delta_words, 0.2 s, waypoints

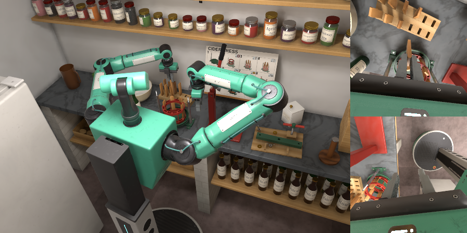R 12 982 1142, 0 100 -1, -21 -1 -98, 42. L -148 1110 1569, 4 100 6, 95 -2 -30, 8. Base. Camera 1341, -7 67 74, 99 11 0

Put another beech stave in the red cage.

R up 1 tipaway 0 L left 17 up 46 near 46 ccw 11 tipright 1 close 8 B500500500
